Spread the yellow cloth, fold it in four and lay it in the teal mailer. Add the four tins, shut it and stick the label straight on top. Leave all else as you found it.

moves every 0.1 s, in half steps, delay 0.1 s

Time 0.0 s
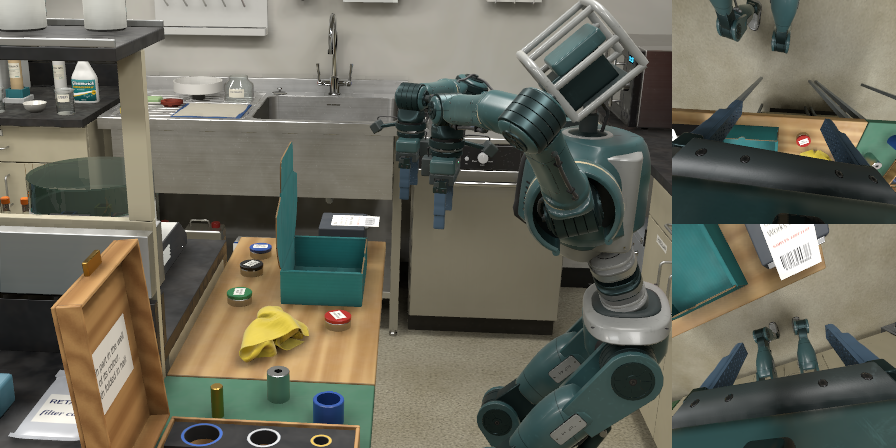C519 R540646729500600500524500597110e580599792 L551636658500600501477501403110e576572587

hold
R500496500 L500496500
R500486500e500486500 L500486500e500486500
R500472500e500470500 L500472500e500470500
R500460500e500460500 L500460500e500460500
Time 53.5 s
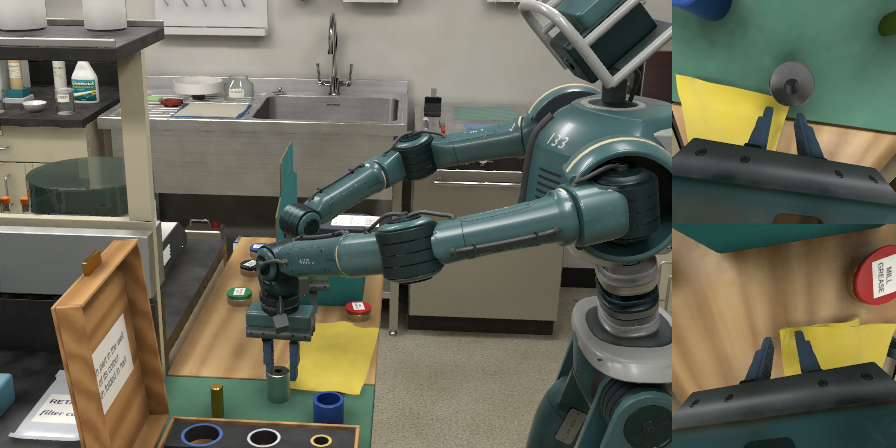C519 R483685637501599510600498503031e538609677 L475684583500600501401500514030e525605531

R518462490503478503500e500470519 L504462505499526503500e495470497
R536482482506456505500 L508482512497550503500
R551490476508438506500 L510490518495568506500
R558488469509428510500 L509488522495580506500
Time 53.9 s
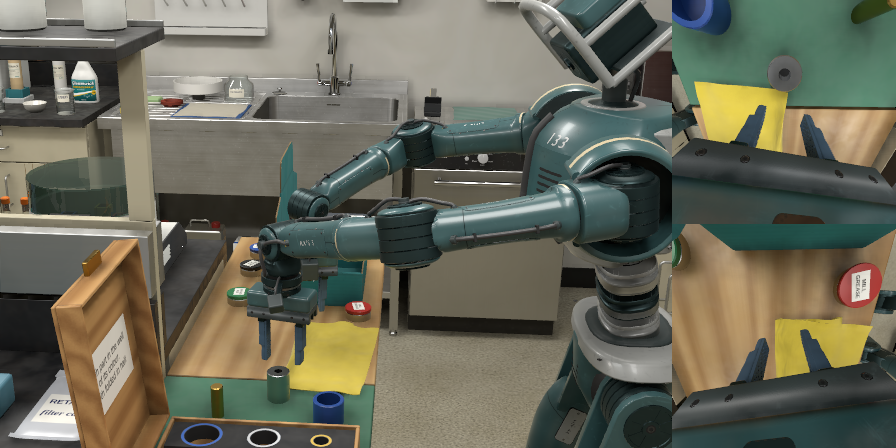C519 R487678635497599513598500520050e538604681 L476676584499600499406499533049e524600531

R563488466509424510500e508480525 L510488524495584506500
R563488461509422510500e502476514 L511490530496584508500
R557490455509424508500 L511492536496582508500e498488513
R548496445508432506500 L512494545495578506500e498492521
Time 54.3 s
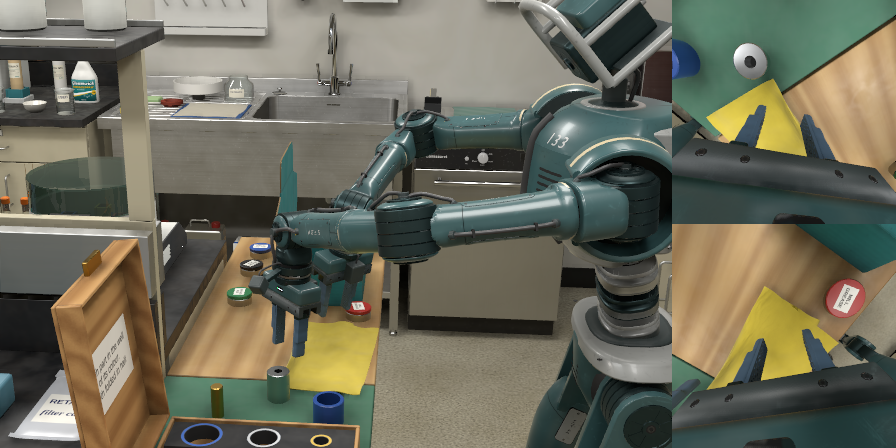C519 R500675628482597513570503571051e540600687 L478673590493600498443497582049e524598532

R534500435508442506500 L511498555497570505500e497498532
R522504430506452505500 L511504562497560505500e497504545
R516504430504458505500 L507504563497550505500
R514504437504464505500 L507504556499542503500
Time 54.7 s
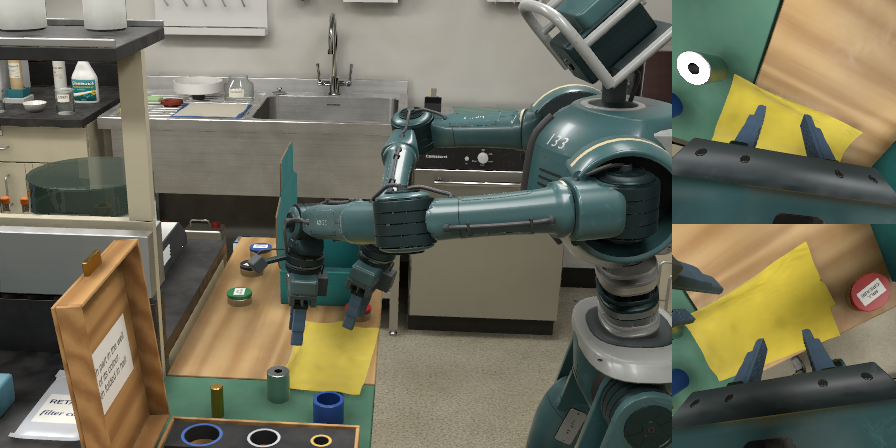C519 R508674614472596508531501595051e537598680 L480673602488599501494499600049e523597539

R510504463503480501500 L504502532499524503500
L501502510
R500500500
L502500499
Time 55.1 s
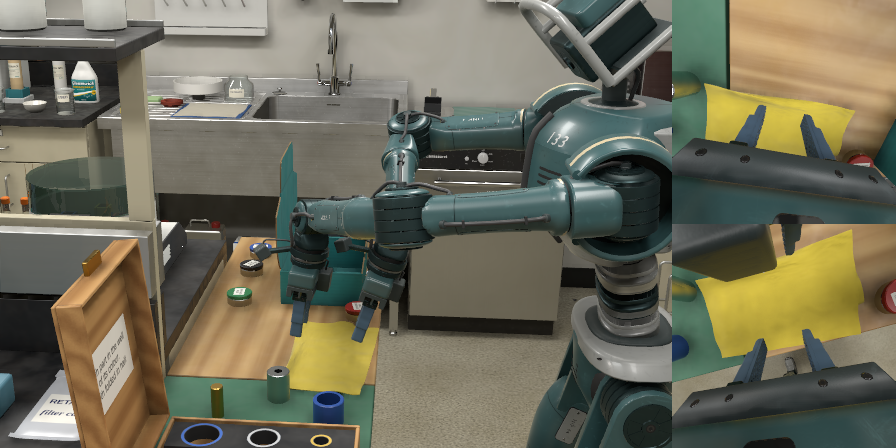C519 R510675606470595505514499599051e535598674 L481674609486599502514500599049e523598545

hold
R498502501 L499502498
R498518501 L502518499
R498534501500498500500 L504536501
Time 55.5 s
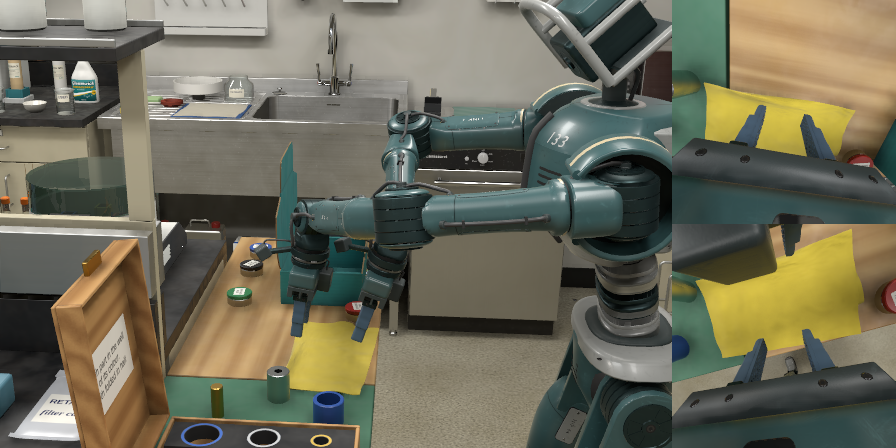C519 R510675606470595505515500599051e535599674 L481674609486599502514500599049e523598545

R498542501 L504542501
R496540501 L502540499
R498534501 L502536499500498500500
R500526500 L503528501
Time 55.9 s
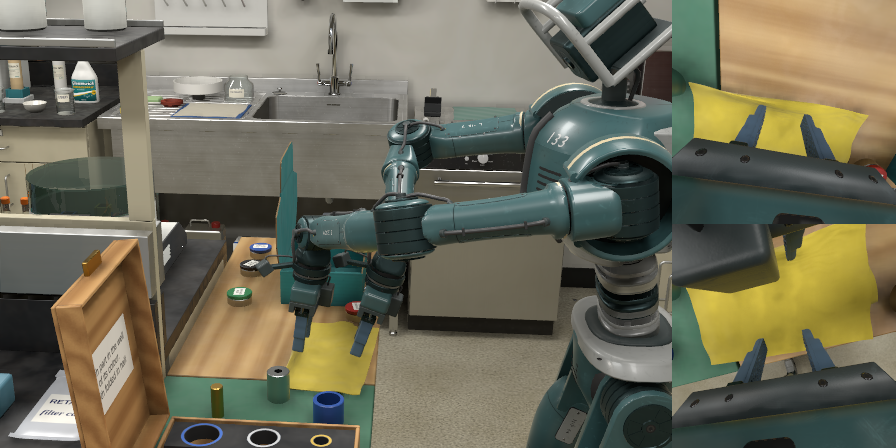C519 R509683606470595505514500599051e536604673 L482682609486599502514500599049e524603546

R500514500 L501514502
R500504500 L500504500
hold
hold
hold
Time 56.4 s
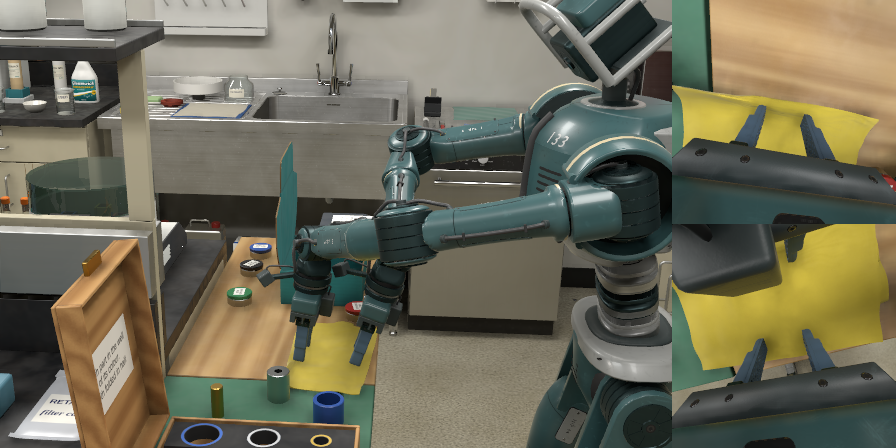C519 R509687606470595505514500599051e536606673 L482686609486599502513500599049e525606547

hold
R500502500 L500504500
R498504501 L500506500
R498506501 L500508500
R498508501
hold
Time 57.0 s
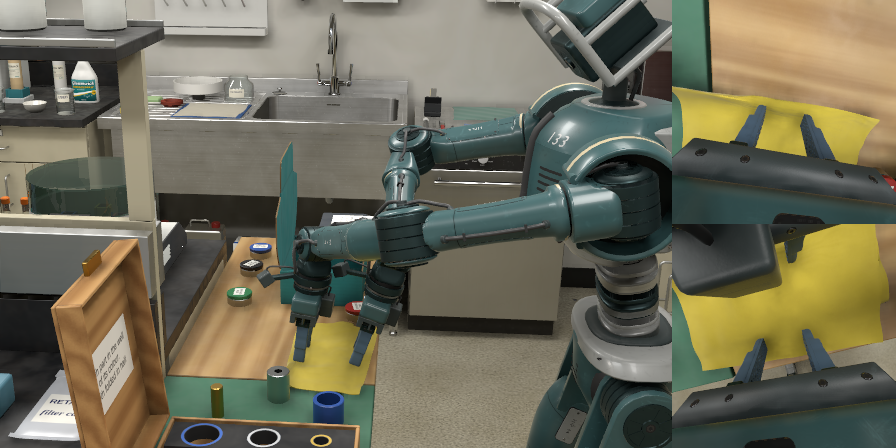C519 R509687606469595505514500599051e536606673 L482686609486599502513500599049e525606547

R498506501498498501490 L498508501500500500490
R500506500 L498508501500500500490
R502508499500500500490 L497508499500500500490
R500508500499500498490 L499508498
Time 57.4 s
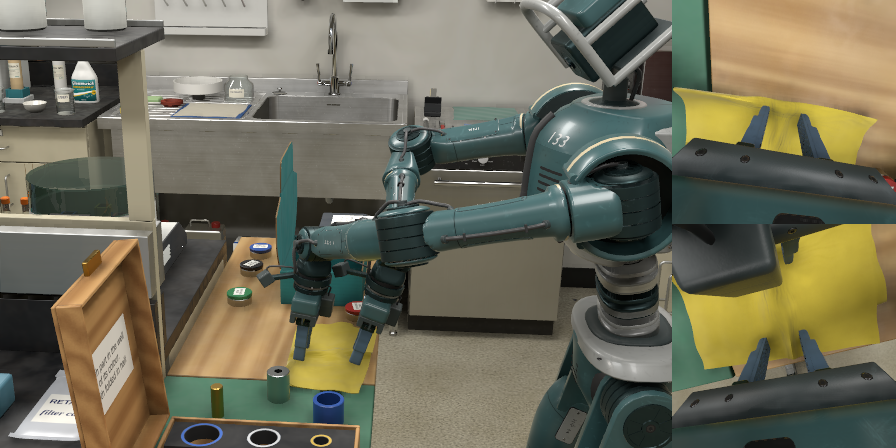C519 R509687606469595504513500599041e536606673 L482686610486599502513500599040e525606547

R499506498497500499490 L499508498502500499490
R500506500498500501492 L500506500499500498490
R502508499500500500490 L500508500499500498490
R500508500 L500508500500500500490
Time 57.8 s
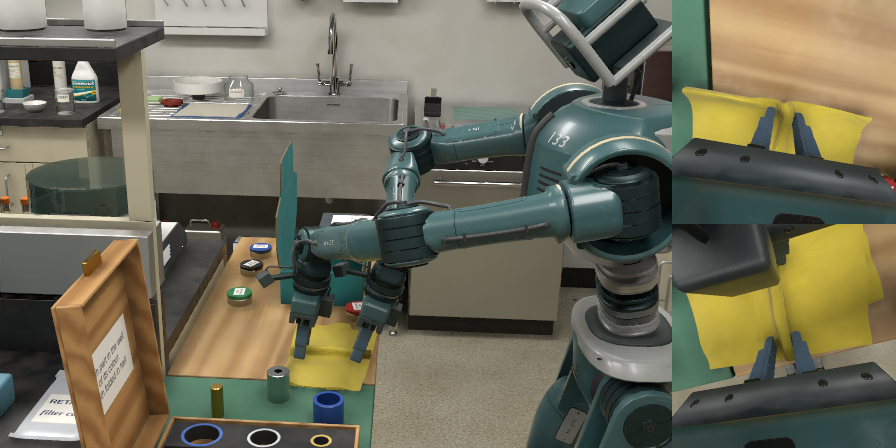C519 R509687606469595504513500599023e536606673 L482686609486599502513500599025e525606547

R500506500499500498492 L501508497500500500490
L500508500
R502508499497500499495 L498508501500500500494
R500508500500500500495 L500508500500500500494
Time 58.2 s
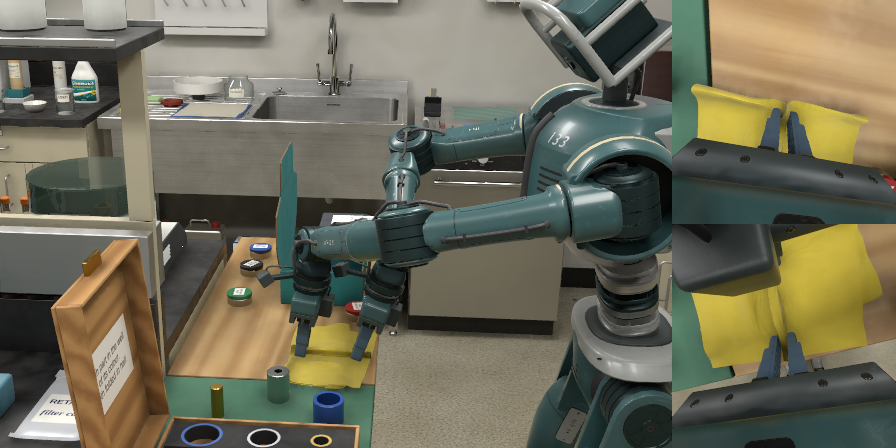C519 R509687606469595505513500599011e536606673 L482686609486599502513500599011e525606547

R500508500500500500495
R500508500499500498495
R502508499
R500506500
